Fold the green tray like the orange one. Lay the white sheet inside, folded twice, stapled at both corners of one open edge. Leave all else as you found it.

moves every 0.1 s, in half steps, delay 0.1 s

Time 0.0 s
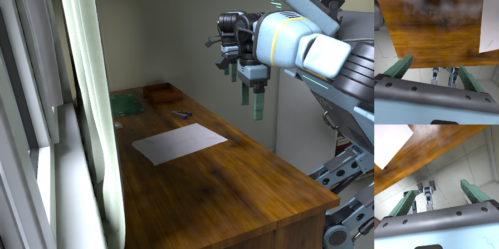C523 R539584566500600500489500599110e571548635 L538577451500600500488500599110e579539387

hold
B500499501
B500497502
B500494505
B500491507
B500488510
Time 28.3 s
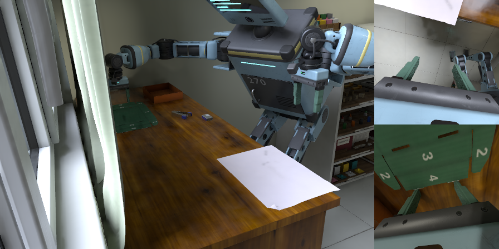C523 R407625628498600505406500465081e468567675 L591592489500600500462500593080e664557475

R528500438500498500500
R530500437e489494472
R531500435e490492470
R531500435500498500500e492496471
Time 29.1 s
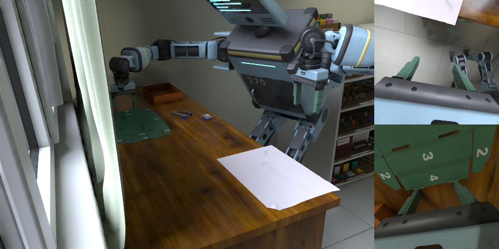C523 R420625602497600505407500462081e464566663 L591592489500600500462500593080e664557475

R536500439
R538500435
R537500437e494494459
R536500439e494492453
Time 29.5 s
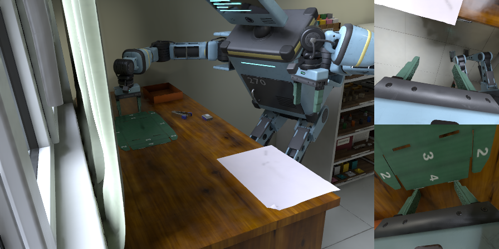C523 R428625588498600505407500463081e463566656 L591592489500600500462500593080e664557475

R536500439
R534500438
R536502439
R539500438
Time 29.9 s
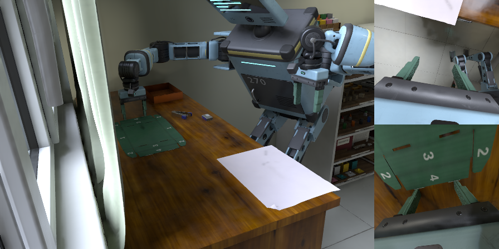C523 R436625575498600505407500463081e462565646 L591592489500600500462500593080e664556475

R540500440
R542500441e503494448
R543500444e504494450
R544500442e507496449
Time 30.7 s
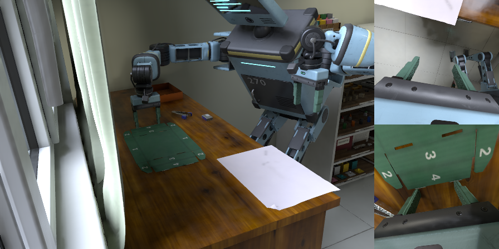C523 R454625550498600505407500462081e464565624 L591592489500600500462500593080e664557475

R521500474
R509500486
hold
hold
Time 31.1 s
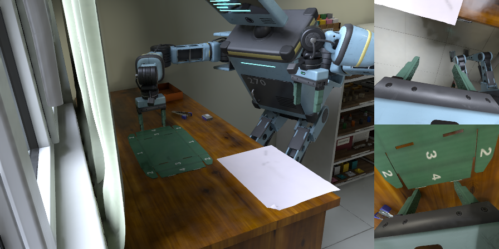C523 R459625543498600505407500463081e466565618 L591592489500600500462500593080e664557475

hold
R496462511
R492430521e497460520
R494442517
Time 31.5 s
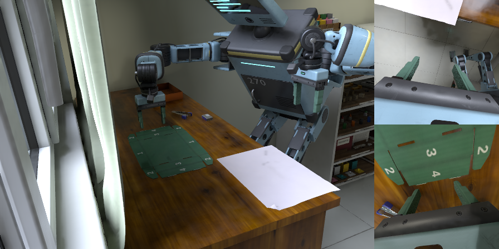C523 R458619544498600504407500463081e466564619 L591592489500600500462500593080e664557475

hold
R500500500
hold
hold
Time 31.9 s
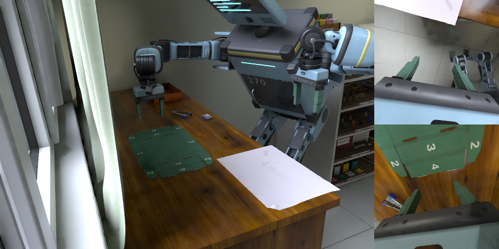C523 R458615546498600505407500462081e465560621 L591592489500600500462500593080e665557475

hold
R500496500e500506500 L500496500
R500484500e501518498 L500484500e493504495
R500468500e503518497 L500466500e489500494
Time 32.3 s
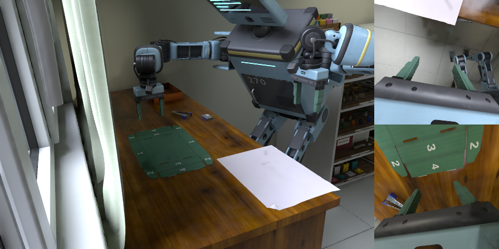C523 R458614546498600505407500462081e465560621 L591591489500600500462500593080e665556475

R500454500e507510494 L500454500e487496495
R500452500e509500493 L500452500497500501500e489488496
R499454502e510490495 L500456500e490482498
R499458502e510484495 L501458498e492476499
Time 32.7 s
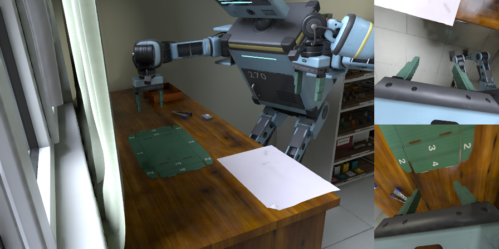C523 R458604546498600504407500463081e466562620 L591581490499600499463501593080e662555474

R500458500e511482493 L501458498e492476499
R501460498e511480493 L500458500e492476499
R498460499e511480493 L500458500e490476498
R500460500e512484492 L500460500e489478500
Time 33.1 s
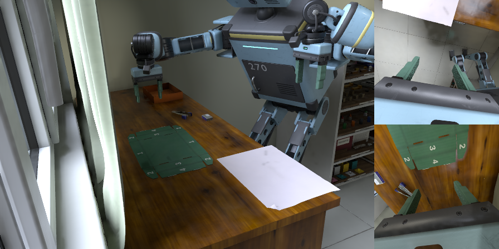C523 R458595546498600504407500463081e469558619 L591572490500600499463500593080e660550474

R500466500e512486492 L498464499e491478501
R500478500e514494492 L498476499501500498500e497476501
R500494500e509508493 L500492500
Re504512495
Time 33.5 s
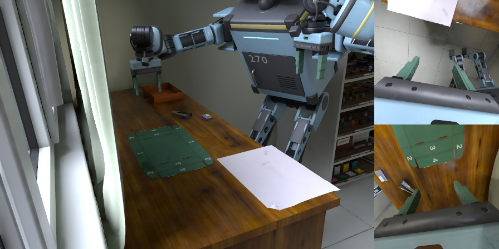C523 R458588546498600504407500462081e471556617 L591565489500600500463500593080e659545474

hold
hold
hold
hold
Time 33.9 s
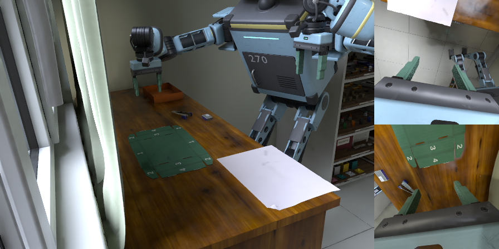C523 R458589546498600504407500462081e472557616 L591566490500600500463500593080e658545474

B502503497
B505507493
B509513489
B513518485
B516522480
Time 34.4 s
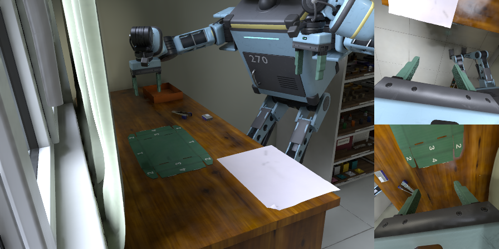C523 R457589546498600504407500464081e472557615 L589566487500600499464501593080e656545470

B519525476
B522529474
B524532471
B526534469
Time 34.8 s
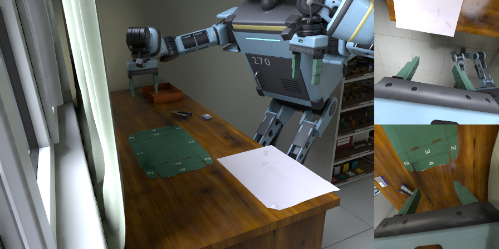C523 R454589543498600504404500470081e474557611 L582566475500600499471501596080e648545454

B527535467
B527536466
B527537466
R500500500 B528537467
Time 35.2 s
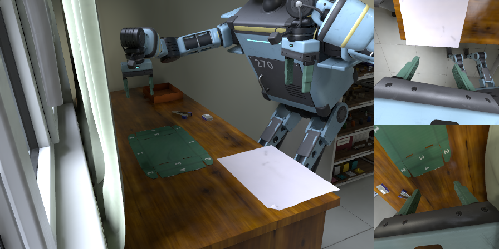C523 R449589539499600505402500480081e476557605 L570566459500600500480501598080e634545432

B527535468
B525533469
B523531471
B522529473
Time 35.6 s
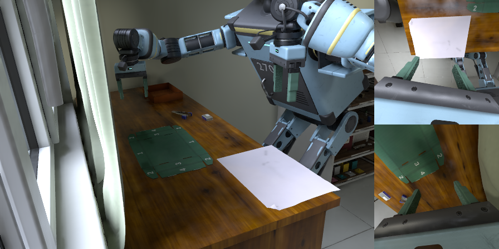C523 R445589535499600505401500489081e478557599 L557566444500600500490500599080e618545411

B519525477
B516521481
B512517485
B508512489
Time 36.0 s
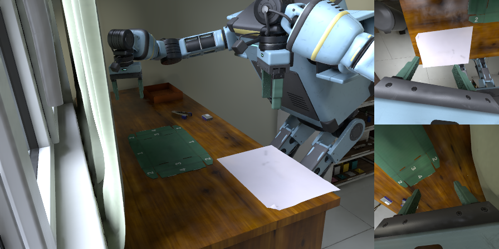C523 R441589532500600505400500497081e478557594 L546566434500600500497500600080e605545397

B505507493
hold
hold
hold
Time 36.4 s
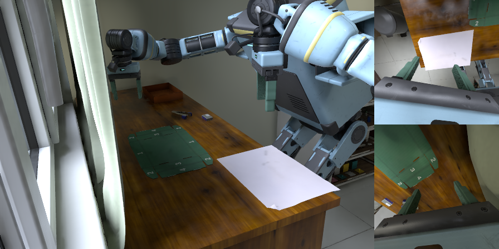C523 R440589532500600505400500499081e478557593 L543566431500600500499500600080e600545392

hold
hold
hold
hold
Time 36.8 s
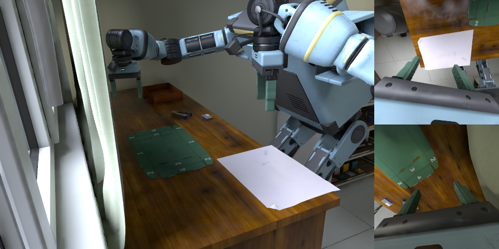C523 R440589532500600505400500499081e478557593 L543566431500600500499500600080e601545392

R495522473497488501473e499494487 L464522527504520506495e480496501
R490544447497474503460e501496470 L429544552508538512490e457496505
R488554436495468502460e503506458 L414552564511546515500e443508510
R488554436494468504460 L414550564511546515495e435524514
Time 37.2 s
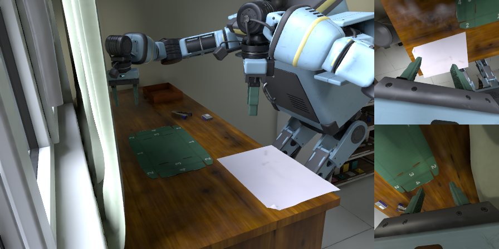C523 R438595525498600503401499487054e478556589 L534572438495600504517497599070e596545393

R490554436494468504460 L416550564511548515500e431532519
R491548439494472504468 L416552564511548515494e435536520
R493532461497482503500 L416552564511546517500
L415550566511546517495
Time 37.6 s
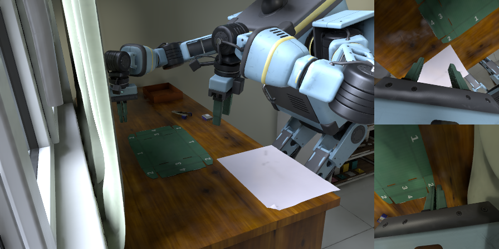C523 R437606512496600499406496466000e480559579 L516583452488598515549493587059e582551396

L415550566511546517500
L415552566511548515495
L416550564511548515500
L416550564513546518495
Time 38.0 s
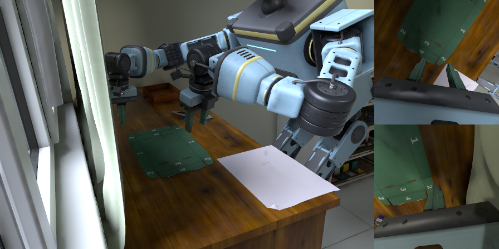C523 R436606512495600498407495465000e480560578 L498594465485595527576494564049e568559404

L418552565513546518500e442532551
L423548561510544514500
L451528539507528511500
L481510516
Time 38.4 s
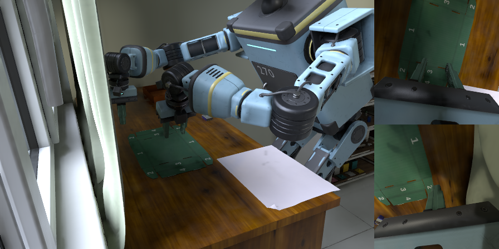C523 R436606512495600498407495465000e480560578 L482604478486591539593499536044e555566414

L497500501
hold
R501506496 L499504504
R503530475 L491522522
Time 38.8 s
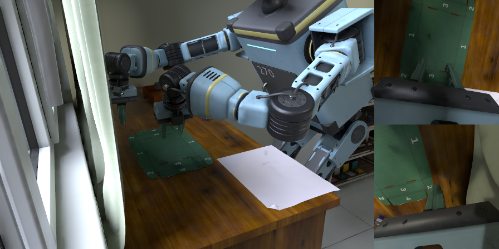C523 R436606512495600498407495465000e480560578 L481604479485591540594500535044e554567416

R506558451 L484544543
R506574438 L479554554500498500500
R507572443 L478554554
R506558466 L479552554
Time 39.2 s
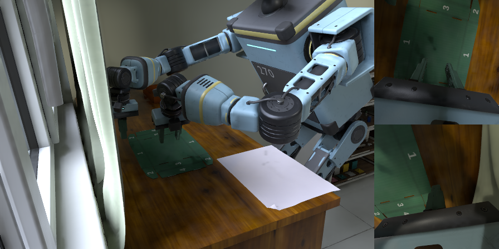C523 R437618502495600499407495465000e483563568 L477613488485591540593500536044e550571421

R504540489 L481550550
R500522500 L487544534
L495534513
L498518499
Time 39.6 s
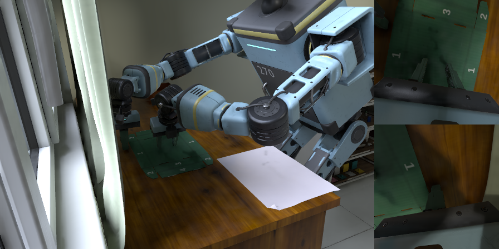C523 R438625499495600498407495465000e486566562 L474623497485591539593500536044e546576430

hold
hold
L500520500
R502506501 L500526500
R515504506 L500528500
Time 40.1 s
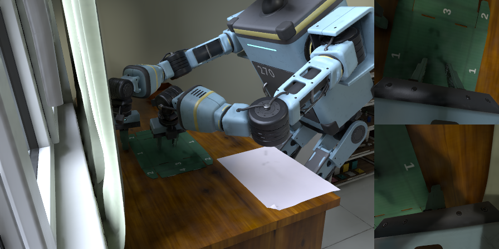C523 R438625499495600498407494465000e486566562 L474623497484590540593500536044e546577430

R526502510
R522500510
R512500507
R512502502 L499528497498498499500
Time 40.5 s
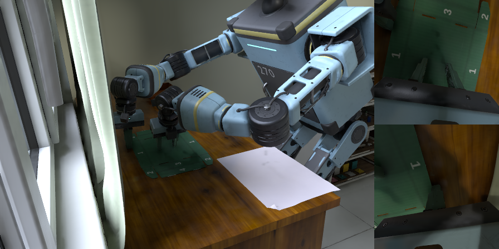C523 R441624500494600498407493465000e485568567 L474623497485590540594500535044e546577430

R510500502
R508498501
R508496501
R510492502
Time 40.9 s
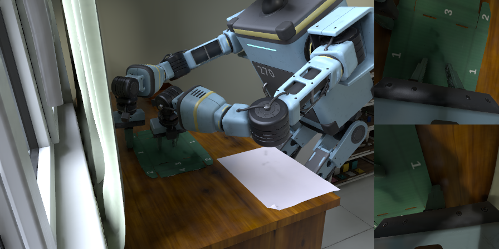C523 R442624501493600498407493465000e485568568 L474623497485590541594500535044e546577430

R512488502
R514484503
R512482502
R507482505
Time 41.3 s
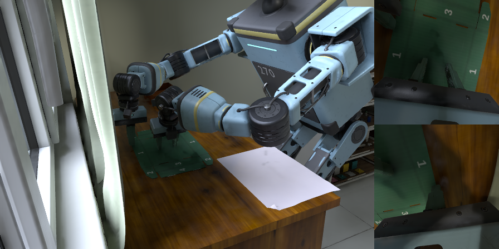C523 R444621501494600498407494465000e484568570 L474623497485590540594500535044e546577430

R509484505
R511486504e494492515
R513490505
R511494504
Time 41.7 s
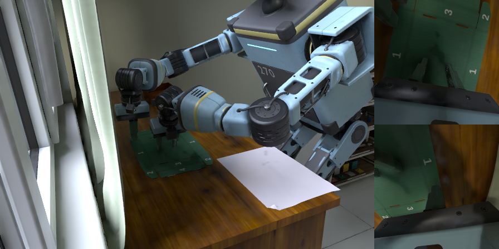C523 R447617502495600498407494465000e483567572 L474623497485590540594500535044e546577430

R509498504
R513504505
R520510510
R522516510
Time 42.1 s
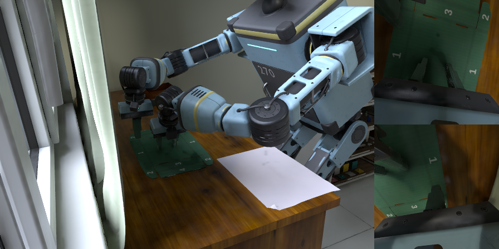C523 R450617503495600498407494465000e483567575 L474623497485590541594500535044e546577430

R521520508
R519520507
R519520507
R515518506
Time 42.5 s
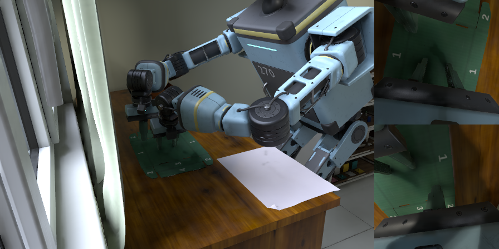C523 R455620505495600498407495465000e483571579 L474623497485590540594500535044e546577430

R509514504
hold
R497498501
R498464499
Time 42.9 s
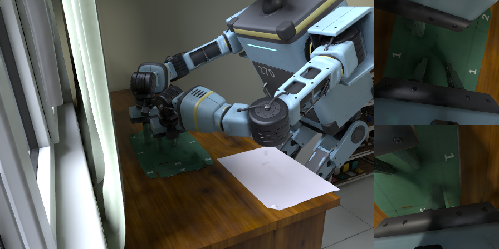C523 R458622506495600498407495465000e484573581 L474623497485590540594500535044e546577430

R504434501
R534448513501500498500
R567482527502500494500e497504535
R585502535e496502544
